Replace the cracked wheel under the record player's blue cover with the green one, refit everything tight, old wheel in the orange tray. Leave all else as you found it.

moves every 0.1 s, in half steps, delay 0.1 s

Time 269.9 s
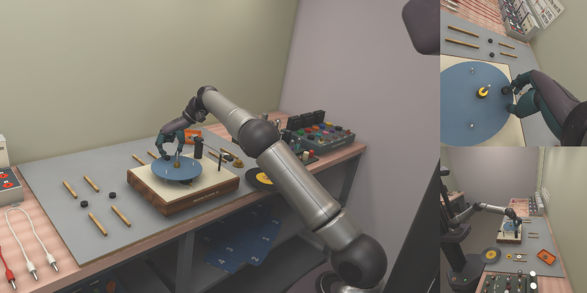C524 R471628512500600500400500490028t515526625i525570625m506567625r490540566l479539559e534576436

R468496443i499498500m500501500e476482450
R496496420e479450419
R515496415t502503499i500499500m500499500
R539498447t508510498i500497499m500497499r500500499l500500499
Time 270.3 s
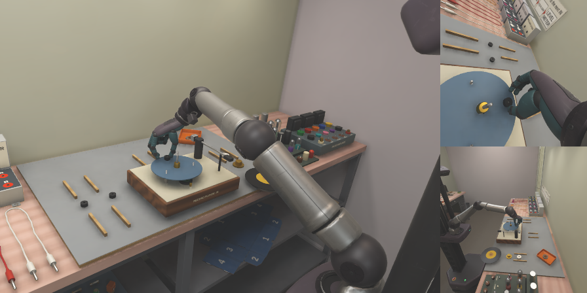C524 R467628504500600500400500491031t505521624i523567625m506567625r490540566l479539559e531575432

R558498501t509520496i499494498m500494498r500500497l500500498
R553500573t503521494i499491497m499491497l501500497
R523500603t500495502i500503501m500502501r500500502l500500501
R481502586t500496502i500502501m499495499r500500501l500500501
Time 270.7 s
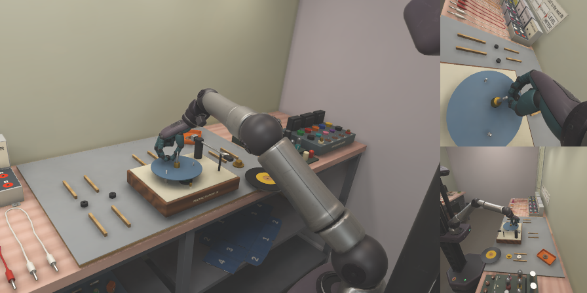C524 R472627503499600499401499489008t516542620i523559623m508570626r491540563l479539557e533569427

R456506544t499488504i500505502m499494499r500500502l500500502
R453514487t500494501e478524495
R467498442i500501501e474480447
R496492417m500501500
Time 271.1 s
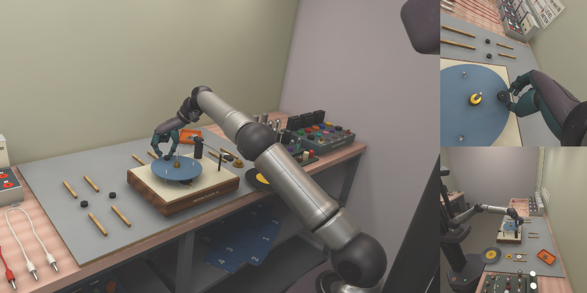C524 R466628510500600499400500490021t515529624i524566626m506564625r491540566l479539559e533579438

R510496416t501498500i500501500m500503500
R521496459t511499501
R521496516500496500500t514504500i500503499m500503500
R521500550500478500500t504501500i500502500m500502500
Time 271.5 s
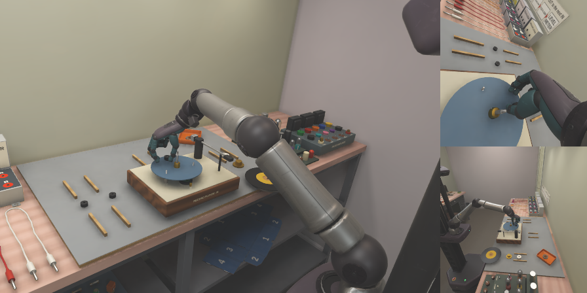C524 R468627499499600500400499490027t514525624i524567626m506567625r491540566l479539559e531570425

R514502538500454500500t500499500
R507500512498438501500t498500500
R504496502500438500500t498506500i500494500m500494500
R504498499500454500500t499504500i500497500m500498500
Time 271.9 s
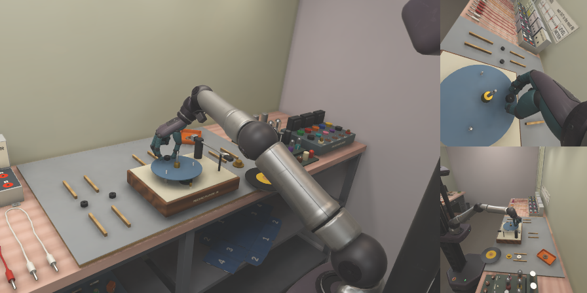C524 R469628506500600500406500465028t516525624i524568626m506569625r491540566l479539559e534578438

R504500499500474500500t501512497i499493498m500494498r499500499l500500499
Rt500504500i500494500m500495500r499500500l500500501
Rt500498500i500496500l500500501
Ri500502500m500497501r500500501
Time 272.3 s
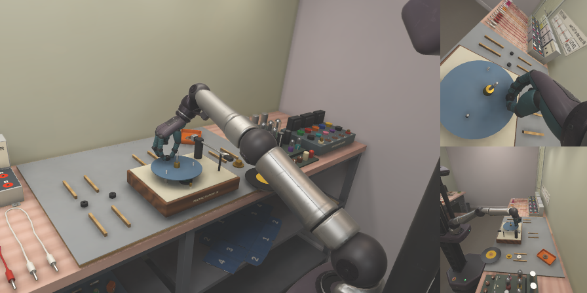C524 R470628506500600500413500451017t515530624i524562626m506562625r490540565l479539559e536586447

Rt501506499i500496499m500498499
Rt502519495i499490497m500493497r500500498l501500498
R503500497500504500500t502523492i498487496m499491495r500500497
R503500497500518500500t502521493r500500497l501500497
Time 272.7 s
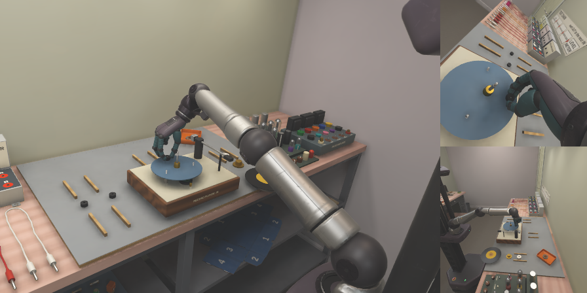C524 R470628506500600500413500451014t515531624i524561625m506560625r490540565l479539559e536586447

R503498497500538500500t502521493i498488496m499491496r500500497l501500497e479452444
R502498499500552500500r500500497
R502498499501558502500t503522492i498488496m500491496r500500497l501500498
R503500500501560502500t505523492m500490496r500500497l500500498
